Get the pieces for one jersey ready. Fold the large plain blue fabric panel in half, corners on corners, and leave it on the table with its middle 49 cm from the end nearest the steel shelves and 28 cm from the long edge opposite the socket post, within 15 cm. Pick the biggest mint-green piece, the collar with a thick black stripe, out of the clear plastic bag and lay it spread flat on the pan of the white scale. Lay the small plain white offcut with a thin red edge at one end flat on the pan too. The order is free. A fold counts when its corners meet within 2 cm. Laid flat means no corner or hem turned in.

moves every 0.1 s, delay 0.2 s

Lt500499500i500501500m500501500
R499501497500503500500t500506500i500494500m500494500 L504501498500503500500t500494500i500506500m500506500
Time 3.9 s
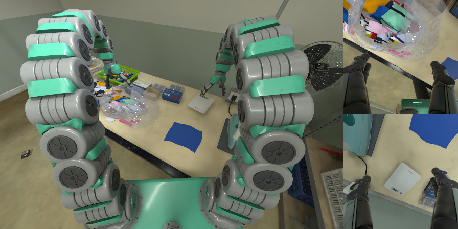C550 R568625397500600500400500497126t500425646i512574647m488574647e555527342 L413613404500600500600500503126t500575645i512426647m488426647e425526344

R497502492500507500500t500512500i500489500m500489500 L511503495500507500500t500488500i500512500m500512500
R494504486500512500500t500511500i500489500m500489500 L520506491500512500500t500488500i500512500m500512500
R492505481500516499500t500510499i500490499m500490499 L527508487500516500500t500490500i500511500m500511500
R491507477499519499500t500507500i500489500m500489500 L532509484500518500500t500493500i500511500m500511500
R491507477499519500500t500506500i500489500m500489500 L532507485500519500500t500495500i500511500m500511500
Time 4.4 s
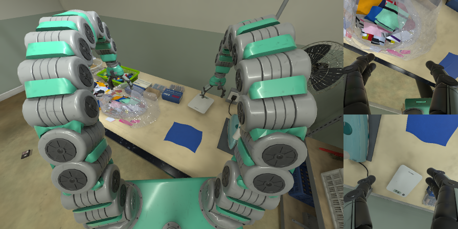C550 R566626393500600500400500509109t500436646i512562647m488562647e553526339 L418614402500600500600500491108t500563646i512438647m488438647e427525342

R491507478500519500500t500505500i500488500m500488500 L532508485500520500500t500495500i500511500m500511500
R491507477499519500500t500506500i500489500m500489500 L533509484499520500500t500494500i500511500m500511500
R490507477499519499500t500507500i500489500m500489500 L533508485500519499500t500493500i500511500m500511500
R490508477499519500500t500508500i500488500m500488500 L532509485500519499500t500492500i500512500m500512500
R491508478499520500500t500509500i500488500m500488500 L531509485500519500500t500491500i500512500m500512500
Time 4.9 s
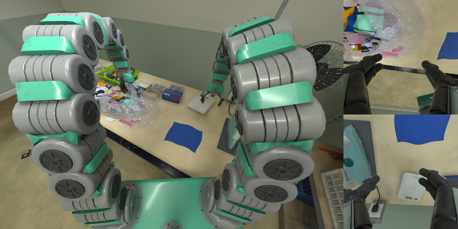C550 R561629381501600500409501542083t500446646i512546647m488546647e545525332 L435619393499600500590501457083t500554646i512454647m488454647e438523336

R492507479500520500500t500509500i500488500m500488500 L532509485499519500500t500491500i500512500m500512500
R491508479499519499500t500509500i500488500m500488500 L531510485499519500500t500491500i500512500m500512500
R491509479499519499500t500509500i500495500m500495500e481506489 L530511486500519499500t500491500i500506500m500506500
R492510481499519500500t500511500i500494500m500494500e482507490 L528512487500520499500t500489500i500505500m500505500
R493510481499519500500t500512500 L527512486499519500500t500488500
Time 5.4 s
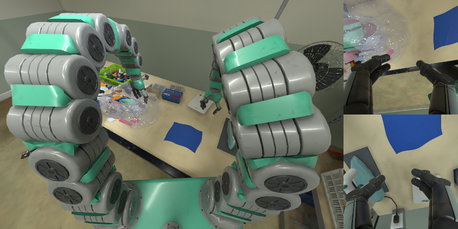C550 R556634370501600499429502571053t500459646i512529647m488529647e537526324 L451624386499600500571501429053t500541646i512471647m488471647e448522331

R493511482499519500500t500502500i500498500m500498500 L526513487500519500500t500499499
R492512483500519499500t500509498i500492498m500492498 L526514488500519499500t500491498i500509498m500509498
R492514482500520499500t500504500i500499500m500499500 L526516488500520499500t500496500i500501500m500501500
R492516481499519500500t500507499i500496499m500496499 L527519487500519500500t500493499i500504499m500504499
R493517482499519500500t500513497i500492498m500492498 L527522487500519500500t500486497i500508498m500508498
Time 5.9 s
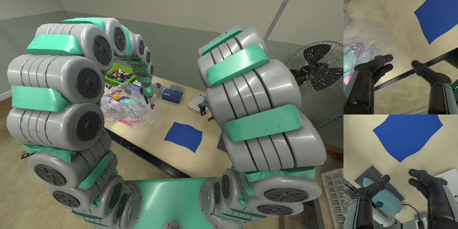C550 R553640360502600499458502591035t500471645i512523646m488523646e529529319 L465631379500600500542500409035t500530645i512478646m488478646e455523328

R493518483499519500500t500501500i500503500m500503500 L526524487500519499500t500499500i500497500m500497500
R494519484499520499500 L524526488500520499500
R494520486500519499500t500494502 L523527490500519500500
R494521487500519500500i500503501m500503501 L521528490500519500500
R495521486499519500500e492514502 L520529489500519499500
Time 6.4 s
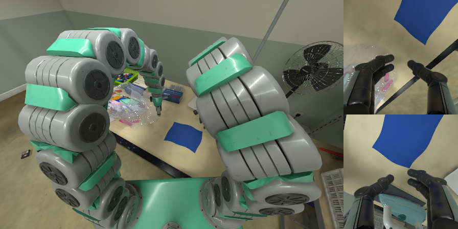C550 R549649351501600497492503600030t500476645i512523646m488523646e523534317 L478643372500600500508500400030t500524645i512477646m488477646e463528329

R495521487499519499500e491515502 L519529491500519499500
R495521489500519499500e492514502 L519530491500519499500
R495521489500520500500 L519529491500520500500
R495519488500520500500 L519527491500519500500
R497515490500515500500 L513521492500515500500
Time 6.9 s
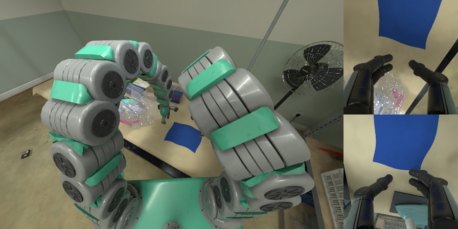C550 R546660345501600497526503597034t500474646i512525647m488525647e519541317 L489659367500600500475500403034t500526645i512475646m488475646e470537333

R498508495 L507511496
R498504498 L503504499
hold
R500500500
hold
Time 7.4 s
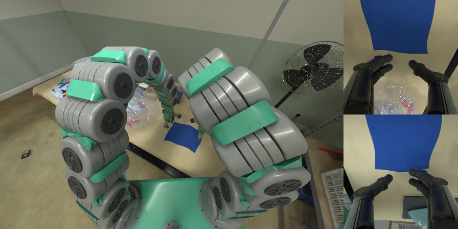C550 R545666342500600497542503591034t500474646i512525647m488525647e519544319 L494666365499600500458500409034t500526645i512475646m488475646e476543335

R500500500
R497508501 L504507498
R492519503501500500500 L510519495
R489527505503499500500 L514527493
R489528506504499500500 L514529493500499500500
R493523503 L511523496
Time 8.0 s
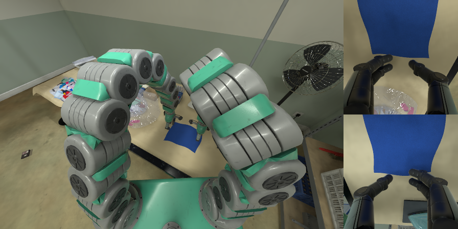C550 R543671343500600497541503591034t500474646i512525647m488525647e520546322 L496671364499600500459499409034t500526645i512475646m488475646e478545336

R497517500 L506517498
R499512500 L501512499
R500511500 L500511499
R501508500 L500509500
R500504499
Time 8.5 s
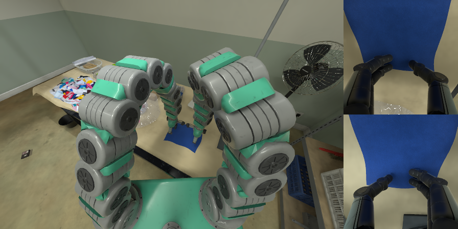C550 R540681344500600500541500591034t500474646i512525647m488525647e525551330 L500681362499600500460500409034t500526645i512475646m488475646e485554339

hold
hold
Rt500501500 Li500499501m500499501
Rt500505500i500495500m500495500 Lt500496501i500504501m500504501
Lt500496500
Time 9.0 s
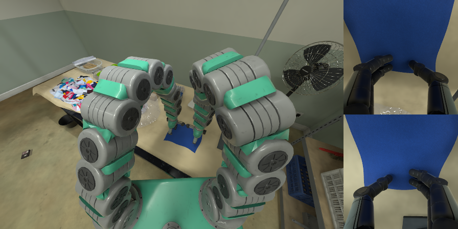C550 R540682344500600500541500591034t500474646i512525647m488525647e527552331 L500682362500600500459500409034t500526645i512475646m488475646e485555340

Rt500505500i500495500m500495500 Lt500495500i500505500m500505500
Rt500505500i500495500m500495500 Lt500494500i500506500m500506500
Rt500505500i500495500m500495500 Lt500495500i500506500m500506500
Rt500505500i500495500m500495500 Lt500495500i500505500m500505500
Rt500506500i500495500m500495500 Lt500494500i500506500m500505500
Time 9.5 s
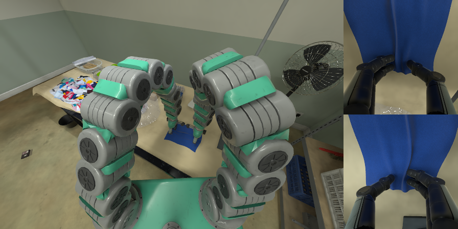C550 R540682344500600500541500591023t500480646i512520647m488520647e527552331 L500682362500600500459500409023t500520646i512480647m488480647e485555339

Rt500506500i500495500m500495500 Li500506500m500506500
Rt500506500i500495500m500495500 Lt500495500
Rt500506500i500495500m500495500 Lt500494500i500506500m500505500
Rt500506500i500495500m500495500 Li500506500m500506500
Rt500500499i500495500m500495500 Lt500494500i500506500
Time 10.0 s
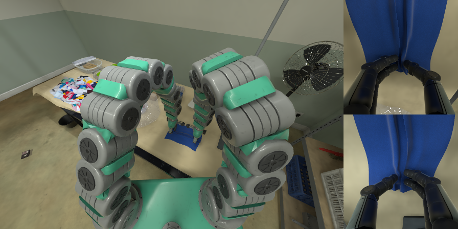C550 R540682344500600500541500591010t500486646i512514647m488513647e527552331 L500682362500600500459500409010t500513646i512487647m488487647e485555339

Ri500494500m500495500 Lt500494500i500506500m500506500
Ri500494500m500495500 Lt500494500i500506500m500506500
Ri500494500m500495500 Lt500494500i500506500m500506500
Ri500494500m500495500 Lt500499499i500507499m500506499
Ri500494500m500495500 Lt500496498i500504498m500503498
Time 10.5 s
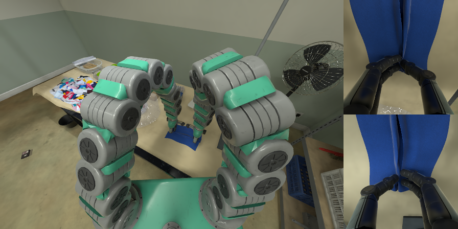C550 R540682344500600500541500591003t500487645i512506647m488507647e527552331 L500682362500600500460500409000t500507647i512493648m488493647e485555339

Rt500501500i500498499m500499499 Lt500491496i500507497m500506497
Rt500505499i500497498m500497498 Lt500489496i500508497m500507497
Rt500507498i500496498m500496498 Lt500489496i500508497
Ri500496498
hold
R500500500t500505498 L500501500
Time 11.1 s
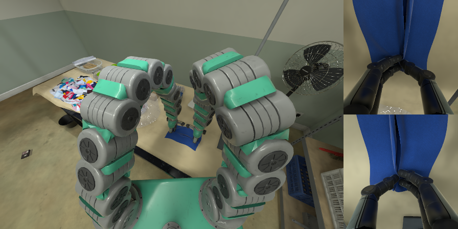C550 R540682344500600500541500591000t500489645i512502646m488502646e527552332 L500682362500600500460500409000t500506647i512494648m488494647e485555339

R500498500 L500499500
R500496500 L500497500
R500493500 L500493500
R500491500e490496491 L500491500
R500491500 L500491500
R501493500 L500494500
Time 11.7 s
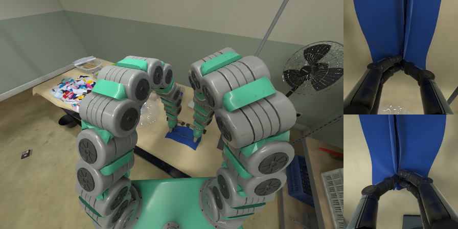C550 R540680344500600500541500591000t500489645i512501646m488502646e526551330 L500680362500600500460500409000t500506647i512494648m488494647e485554339

L500497500
R500499500
hold
hold
R500496500499500500500 L500496500499500500500
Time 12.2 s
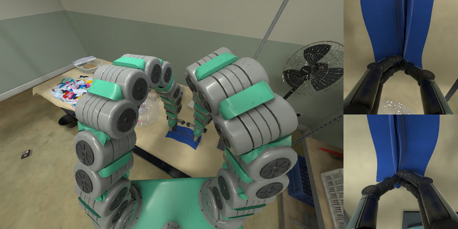C550 R540678344500600500541500591000t500489645i512501646m488502646e523549327 L500678362500600500460500409000t500506647i512494648m488494647e484552338

R500490500497500501500 L500489500497500501500
R498481497496500502500 L498481497495500502500
R496474491494500503500 L496474492494500503500
R494470486492500503500 L493470485493500503500
R493469483492500504500 L492468482492500503500
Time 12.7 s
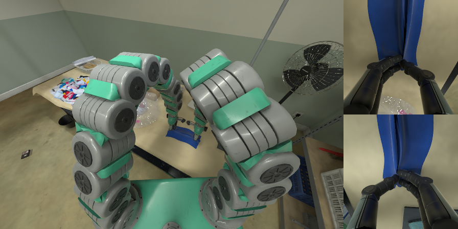C550 R540672343498600496541504591000t500489645i512501646m488502646e520548324 L499672361498600495460495409000t500506647i512494648m488494647e483549337

R492469483492500504500m500496498 L492469481492500504500
R492470483491500504500e490492483 L492471481491500504500e491484493
R494477487493500503500 L495478486493500503500
R497488493 L497487493
R499497497 L499495498
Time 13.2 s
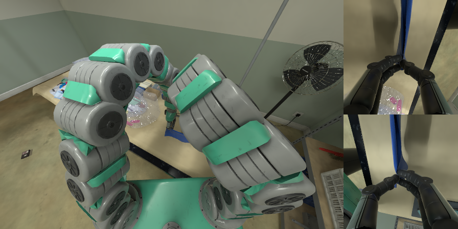C550 R536656334493598483540518590000t500489645i512501646m488502646e513542313 L495657351493598483460481410000t500506647i512494648m488494647e479539332

hold
hold
hold
hold
hold
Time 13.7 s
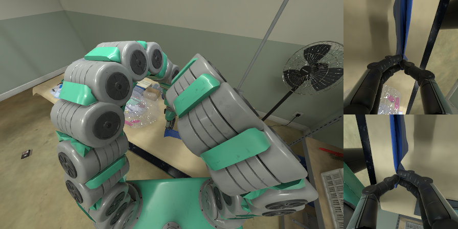C550 R535655332492598481540520589000t500489645i512501646m488502646e513541311 L495655350492598481460479411000t500506647i512494648m488494647e478537331

hold
L500500500
hold
L500501500
R501507502 L501507502
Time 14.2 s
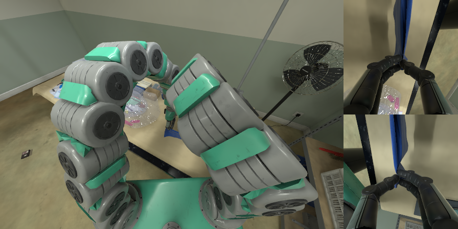C550 R535655332492598481540521589000t500489645i512501646m488502646e513541311 L495655350492598481460479411000t500506647i512494648m488494647e478537331

R502515505 L502515505501500500500
R505523511501500499500 L505523510502500499500
R507526517503500499500 L507527516503500499500
R509526522505500498500 L510528522504500498500
R511525525505500498500 L511526526505500498500
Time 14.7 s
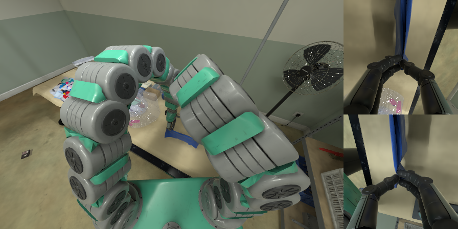C550 R537662336492598482540520590000t500489645i512501646m488502646e514544317 L496661353492598482460480410000t500506647i512494648m488494647e480541334

R513522528506500498500 L512523527505500498500
R513521529506500498500e511514523 L512522528505500498500
R513519530506500497500 L513520529506500497500
R513517530506500497500 L513517531507500497500
R513514528506500498500 L513514529506500497500
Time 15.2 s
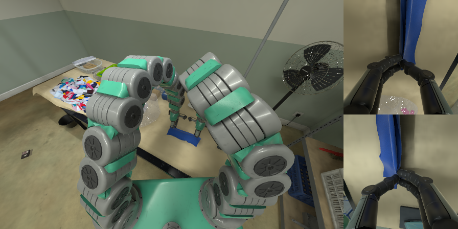C550 R543674349495599489540512591000t500489645i512501646m488502646e521551331 L502674367495599489460488409000t500506647i512494648m488494647e485552343

R513511527506500498500 L512512527505500498500
R511507526506500498500 L511508525505500498500
R510504524505500498500 L510505523506500498500
R507502516504500499500 L507503515
R504501508 L504502507
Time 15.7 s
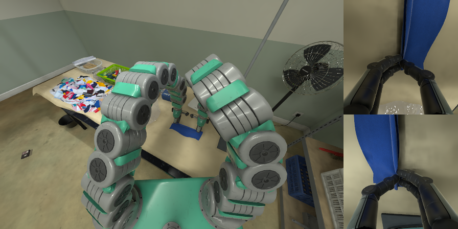C550 R549680363499600497541503591000t500489645i512501646m488502646e526557340 L509680381499600497460497409000t500506647i512494648m488494647e489560350

L501501502
R500500501 L500501501
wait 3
Rm500497499 Lt500491496i500507497m500507497
Rt500499499i500504500m500504500 Lt500499497i500500498m500500498
Rt500491501i500516501m500516501 Lt500512499i500489499m500488499
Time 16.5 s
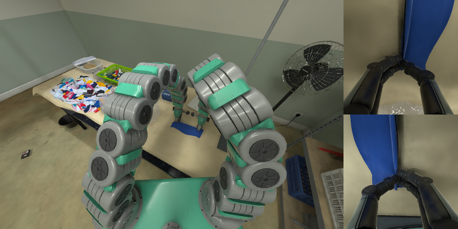C550 R550680367500600500541500591000t500489645i512501646m488502646e528557342 L510681385500600500460500409000t500506647i512494648m488494647e490561351

Rt500485501i500523501m500522501 Lt500519499i500482499m500481499
Rm500519501 Lt500519500i500482500m500482500
hold
Lt500505500
Li500498500
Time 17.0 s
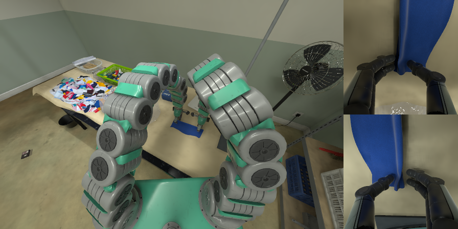C550 R550680367500600500541500591029t500476646i512522647m488522647e528557342 L510681385500600500460500409029t500524645i512478647m488478646e490561351

R500498500 L500498500
R500493500 L500493500
R501486500 L499486500
R504476499 L497476501
R508468497 L493468503
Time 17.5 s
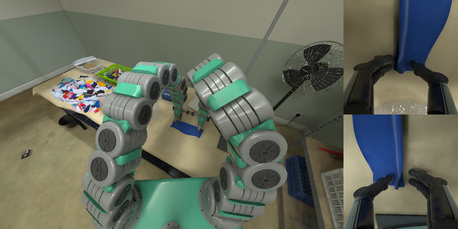C550 R550679367500600500541500591033t500474646i512525647m488525647e528556341 L510679385500600500460500409035t500526646i512475647m488475646e490560351

R515462493e499479478 L485461507
R519463491e502480480 L481462508
R514475494e503486487 L486475507
R506489498 L494490503
hold
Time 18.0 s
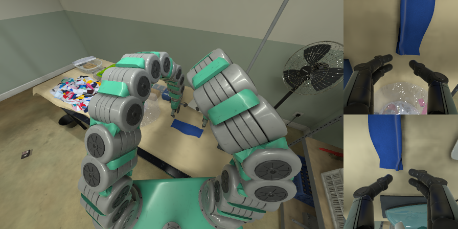C550 R557662364500600501541499591033t500474646i512525647m488525647e527547332 L504662387500600500460500409035t500526646i512475647m488475646e483549347

L500499501500500500500
hold
hold
R504489496 L495489502500504500500
R508477493 L489477505500508500500
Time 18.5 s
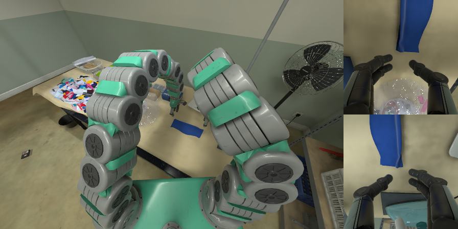C550 R557660364500600500541500591033t500474646i512525647m488525647e528545331 L503661388500600500460500409035t500526646i512475647m488475646e481547347

R513464490 L483463509500513500500
R518457488 L479456511500516500500
R523457483 L472456512500517500500
R528460479 L467462515499518500500
R534468476e514482482 L462470518499518501500
